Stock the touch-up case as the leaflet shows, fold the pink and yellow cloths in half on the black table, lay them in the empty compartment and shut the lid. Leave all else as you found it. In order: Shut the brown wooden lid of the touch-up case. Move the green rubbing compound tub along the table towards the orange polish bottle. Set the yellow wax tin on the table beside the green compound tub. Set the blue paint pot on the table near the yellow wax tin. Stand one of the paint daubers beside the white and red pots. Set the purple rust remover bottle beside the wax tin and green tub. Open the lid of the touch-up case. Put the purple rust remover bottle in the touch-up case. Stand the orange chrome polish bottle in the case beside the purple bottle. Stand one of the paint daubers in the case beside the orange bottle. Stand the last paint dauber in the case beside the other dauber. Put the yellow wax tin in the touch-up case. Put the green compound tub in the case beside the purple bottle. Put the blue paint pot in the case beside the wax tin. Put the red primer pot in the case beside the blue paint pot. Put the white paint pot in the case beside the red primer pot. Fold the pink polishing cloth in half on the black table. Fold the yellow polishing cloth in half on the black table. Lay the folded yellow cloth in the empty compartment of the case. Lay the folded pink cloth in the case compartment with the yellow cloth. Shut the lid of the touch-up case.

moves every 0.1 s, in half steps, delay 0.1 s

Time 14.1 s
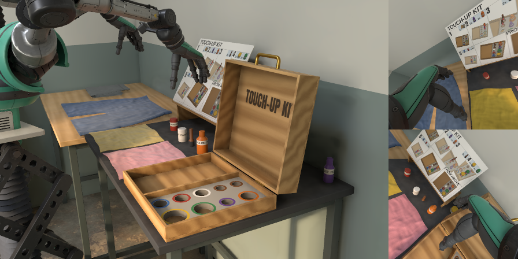C518 R493558543500600500566500575096t515488623i521606624m504606625r487607622l472604602e426494459 L435540632500600500435500424096t515512623i521394624m504394625r487393622l472396602e345518647

hold
R502492500500502500500
R504478500500506500500
R506460500500512500500
R510442498500516500500
R512428498500520500500
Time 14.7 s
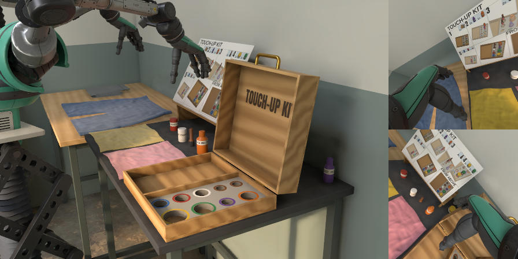C518 R494552543500600500570500572096t515488623i521606624m504606625r487607622l472604602e425493459 L436540632500600500435500424096t515512623i521394624m504394625r487393622l472396602e345518647

R514418498500524500500e488468516
R516418498500526500500e487464522
R520424499500526500500e491466524
R526438499500526498500e501476524
R536450499500526498500e513486522
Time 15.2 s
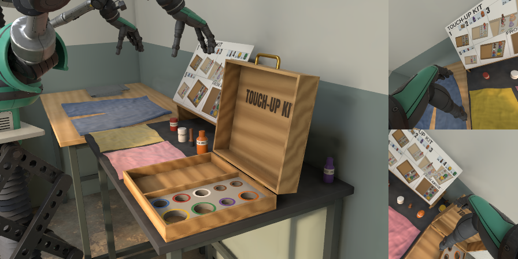C518 R498532542500600500584500555096t515488623i521606624m504606625r487607622l472604602e423486463 L435540632500600500435500424096t515512623i521394624m504394625r487393622l472396602e345518647

R548466499500528498500e521490527
R558478498500530498500
R564490498500530496500e529488537
R566494500500530496500e535496535
R566498500500530496500
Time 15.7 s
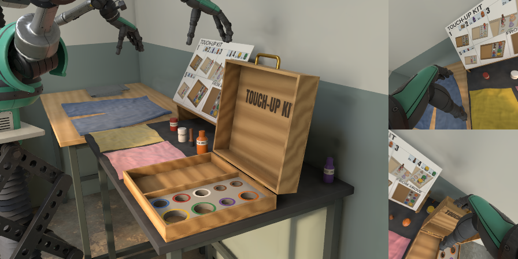C518 R512526542502600500595499532096t515488623i521606624m504606625r487607622l472604602e428482471 L436540632500600500435500424096t515512623i521394624m504394625r487393622l472396602e345518647

R564498498500532496500
R564498500500530494500e529494547
R564496500502530494500e535506543
R566498498502530496500
R566498498500532496500
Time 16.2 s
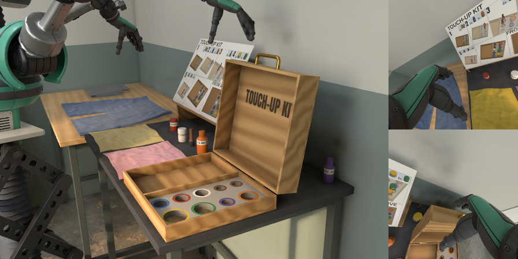C518 R529525541504600499600496504096t515488623i521606624m504606625r487607622l472604602e437481483 L435540633500600500435500424096t515512623i521394624m504394625r487393622l472396602e345518647

R566498500500530496500e536510557
R564498500500530496500e538518559
R564498498500530496500e540524563
R564498500500532496500e540530571
R562498500500530496500e536534575
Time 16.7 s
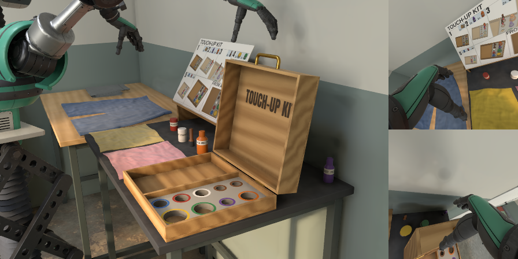C518 R547525541506600498597493477096t515488623i521606624m504606625r487607622l472604602e447484499 L435540632500600500435500424096t515512623i521394624m504394625r487393622l472396602e345518647

R554498500500526496500e534540573
R542498499500518496500
R528500499500512498500
R514498498500508498500
hold
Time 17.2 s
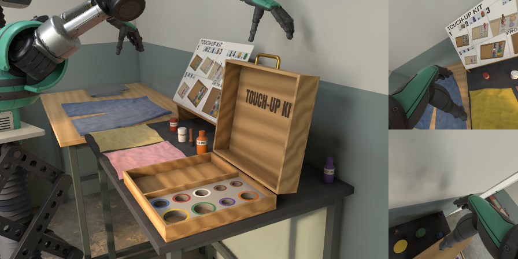C518 R558525540508600496591492460096t515488623i521606624m504606625r487607622l472604602e454494516 L436540633500600500435500424096t515512623i521394624m504394625r487393622l472396602e345518647

hold
hold
R500500498500498500500
R500500496500496500500t500506501i500494501m500494500r500494500l500496502
R498498492500492502500t500511501i500489501m500488500r500488500l500491504
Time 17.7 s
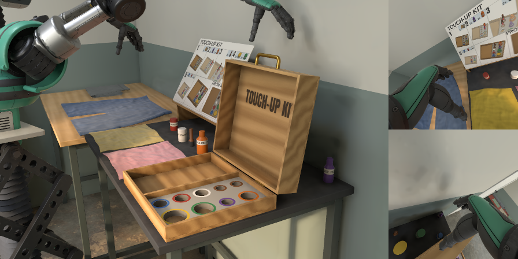C518 R558525540508600496591491460096t515488623i521605624m504606625r487606622l472604602e455494517 L436540632500600500435500424096t515512623i521394624m504394625r487393622l472396602e345518647

R496496486500486502500t500511501i500488501m500488500r500488500
R495498480500480502500t500512500i500488500m500488500r500488500l500496502
R495498476500476502500t500512500i500489500m500488500r500488500l501494503
R493498474500474502500t500512500i500490500m500488500r500488500l501489503
R493498476500472502500t500502500i500501500m500499500r500495500
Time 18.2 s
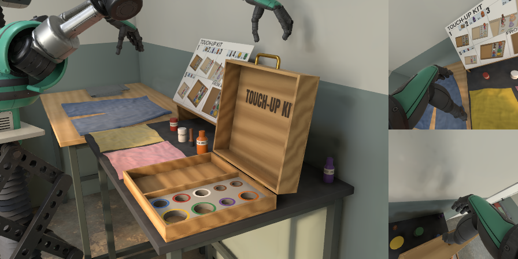C518 R557525536507600497596493474063t515507624i521585626m504586625r488586622l472593608e454493509 L435540632500600500435500424096t515512623i521394624m504394625r487393622l472396602e345518647

R493498474500472502500t500511500i500495500m500498500r500496500l500491500
R495498476502472504500t500501500i500498500m500497500l500499500
R495498474502474504500t500503500i500496500m500495500r500496500l500497500
R493498474500474502500m500498500
R493498474500472502500t501515498i500492499m500497499
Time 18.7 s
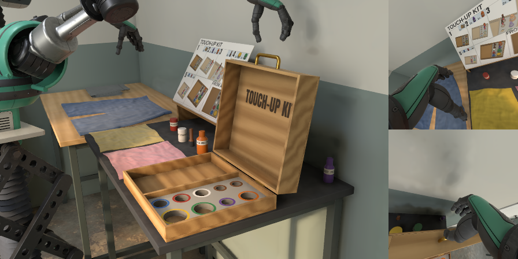C518 R555525529505600499600495498051t515514625i521581626m504580625r488579622l473582609e453494497 L436540632500600500435500424096t515512623i521394624m504394625r487393622l472396602e345518647

R493498474500472502500t500501500i500498500m500498500
R493498474500474504500t500506499i500496499m500496499
R493498474500474504500t499494500i500501500m500499500
R495498474500472502500t500496500i500501500
R493502474500472502500
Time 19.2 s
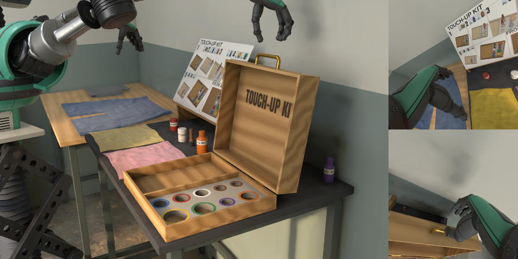C518 R554524523502600500597498523042t515519624i521576625m504577625r488578622l473581609e452498489 L436540632500600500435500424096t515512623i521394624m504394625r487393622l472396602e345518647

R493504474500474504500
R495510476500476504500
R494518484500478502500
R496528490
R498534496500496500500
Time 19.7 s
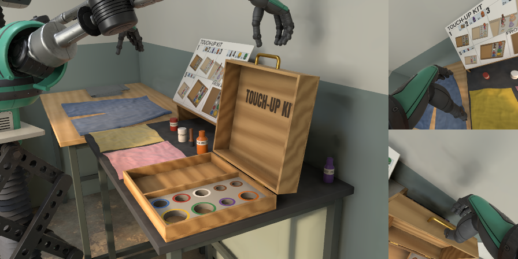C518 R552527517500600500590500543046t515516624i521577625m504577625r488578622l473581609e453502486 L436540632500600500435500424096t515512623i521394624m504394625r487393622l472396602e345518647

R498540498
R498538500
R498530498
R498520500
R498508500
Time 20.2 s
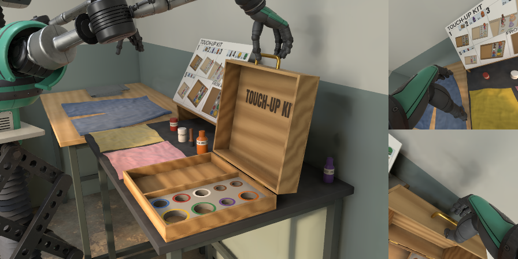C518 R552536517500600500590500544046t515516624i521577625m504577625r488578622l473581609e453506481 L436540632500600500435500424096t515512623i521394624m504394625r487393622l472396602e345518647

hold
R500500500
hold
Rt500502500i500498500m500498500r500497500l500497500
R498498500t500505500i500495500m500496500r500495500l500495500
Rm500496500r500495500l500495500
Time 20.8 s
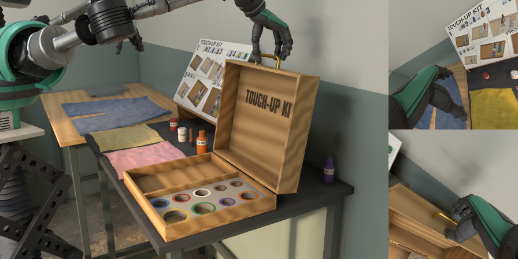C518 R552537517500600500590500544045t515516624i521577625m504577625r488577622l473580609e453507480 L436540632500600500435500424096t515512623i521394624m504394625r487393622l472396602e345518647

R496500498t500504500i500495500m500496500r500495500l500495500
Rt500503500i500495500m500496500r500495500l500495500
Rt500503500i500495500m500496500r500495500l500495500
Rt500503500i500495500m500496500r500495500l500495500
Rt500504500i500495500m500496500r500495500l500495500
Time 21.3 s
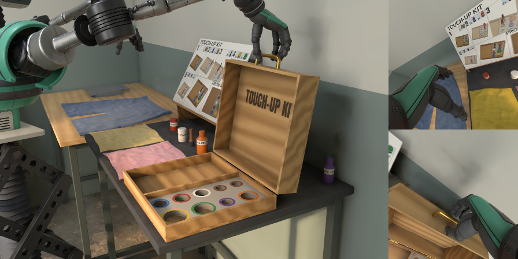C518 R551537517500600500590500544032t515522624i521569625m504570625r488569622l473571609e452508479 L436540632500600500435500424096t515512623i521394624m504394625r487393622l472396602e345518647

Ri500495500m500496500r500495500l500495500
Rt500504500i500495500m500496500r500495500l500495500
Rt500504500i500495500m500496500r500495500l500495500
Rt500504500i500495500m500496500r500494500l500495500
Rt499504500i500495500m500496500r500494500l500495500
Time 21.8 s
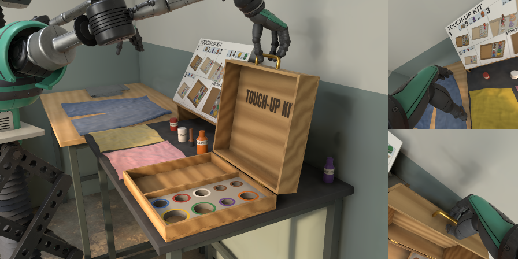C518 R551537517500600500590500544019t516528624i521561625m504564625r488561622l472563609e452508480 L436540632500600500435500424096t515512623i521394624m504394625r487393622l472396602e345518647

Rt499504500i500495500m500496500r500494500l500495500
Rt500504500i500495500m500496500r500494500l500495500
Rt500505500i500494500m500496500l500495500
Rt500505500m500496500r500499499l500496500
Rt500505500m500496500r500500499
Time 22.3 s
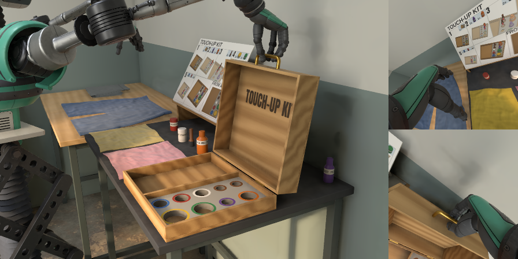C518 R551537517500600500590500544006t515534624i521553626m504557625r487554623l472555609e452508480 L436540632500600500435500424096t515512623i521394624m504394625r487393622l472396602e345518647

R498498500t500499500i500498499m500496500
Rt500499500m500496500
Rt501510497i499492497m500500499r500498499l501496500
Rt502519494i499488496m500499498r501497499
Rt502524490i499485494m500497497r501496498l501498499 L498498500
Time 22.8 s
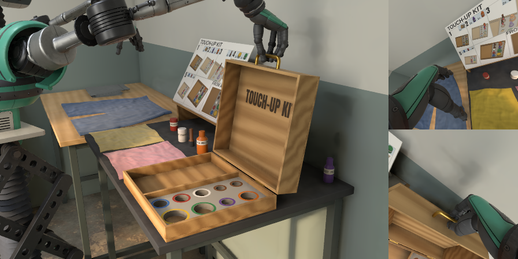C518 R551537517500600500590500544001t515536624i521552626m504552625r487554622l472552610e452508480 L436540632500600500435500424096t515512623i521394624m504394625r487393622l472396602e345518647

Rt502523491l501497499
Rm500497499
R492494500r500498499l500498499
R486494496i493487494m500499500r500499500
R476490489502502498500i493486494
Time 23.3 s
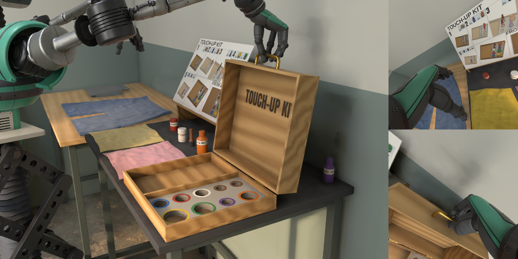C518 R551537516500600500590500544000t516537624i527549625m504551623r488552621l473551609e452508479 L436540632500600500435500424096t515512623i521394624m504394625r487393622l472396602e345518647

R466488485504502496500
R459488479504500494500r500497499
R455488473504500494500t503522491i503486494l502498499
R455490473504500494500
R455490477504500494500
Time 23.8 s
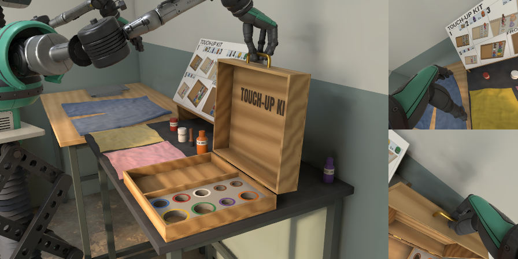C518 R543536513504600502590496544000t515538624i518550625m504551624r487552621l472551609e449521469 L435540633500600500435500424096t515512623i521394624m504394625r487393622l472396602e345518647

R453490477504502494500l500499500
R449492474504502494500
R447494472502502494500
R447496472502500494500
R449494474504500494500
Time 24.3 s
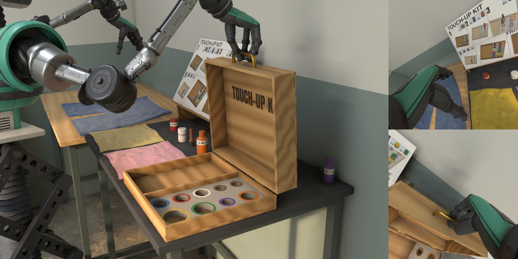C518 R532534508511599505589488543000t516538624i522550625m504551624r487552622l473552609e450547472 L436540633500600500435500424096t515512623i521394624m504394625r487393622l472396602e345518647

R451496475504500496500
R451498475504500496500
R451500475504500494500
R451502475504502494500
R451504475504502494500t500522491r501496499l498499500
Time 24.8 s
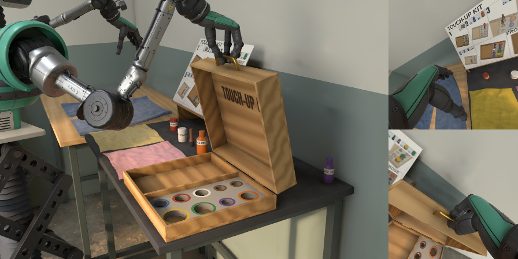C518 R520535502517598508588481543000t516538624i522550625m504551624r487552622l473552609e446561475 L436540633500600500435500424096t515512623i521394624m504394625r487393622l472396602e345518647

R451504475504500494500e472532493
R451506475504500496500e467528481
R453508475504500496500e463526479
R453508477504500494500e462528483
R453510477504500494500e458528483
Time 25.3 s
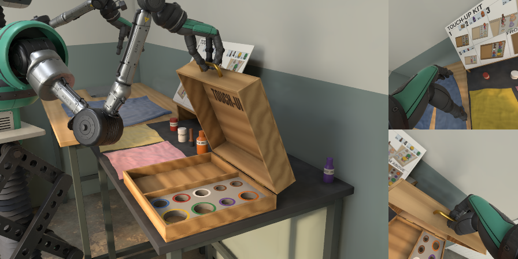C518 R508538496523597510587475542000t516538624i522550625m504551624r488552622l473552609e438570473 L436541633500600500435500424096t515512623i521394624m504394625r487393622l472396602e345518647

R453512477504500494500e454528483
R453512477504500496500e454526483
R453514477504500496500e450526485
R455516477504500494500e444526484
R455516479506498494500e446528492
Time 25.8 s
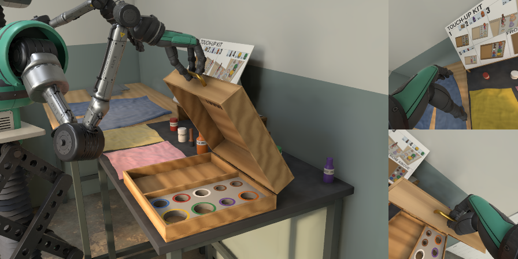C518 R497543491529595513586469541000t516538624i522550625m504551624r488552622l473552609e426578470 L436541633499600500435500424096t515512623i521394624m504394625r487393622l472396602e345518647

R457516479506498494500e456530505
R463514481e462528505
R468510485502500496500e462516497
R476504489502500498500e468508491
R484498492e480502491
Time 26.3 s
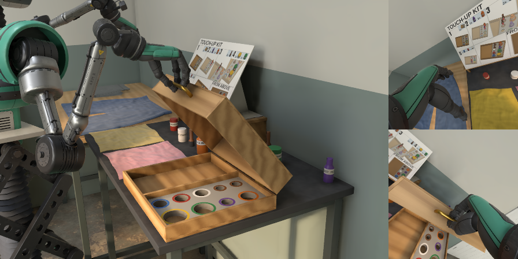C518 R488549487534593515584463540000t516538624i522550625m504551624r488552622l472552609e413586470 L436541633499600500435500424096t515512623i521394624m504394625r487393622l472396602e345518647

Rt499523490r500495498l499498499e492498494
R494492498502500500500
hold
hold
R492496496
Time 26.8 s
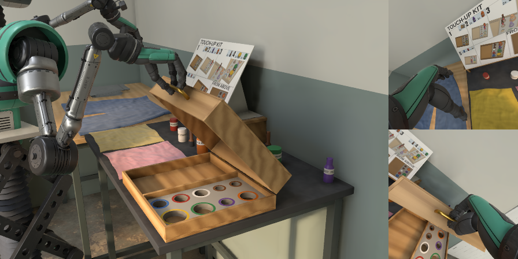C518 R487550486535593516583462540000t515538624i522549625m504551624r487552622l472552609e410586470 L436540633500600500435500424096t515512623i521394624m504394625r487393622l472396602e345518647

R486502494502500498500
R478510489504500496500
R472518485506500496500
R468524483506500496500r502495498l500498500
R466528483504500494500
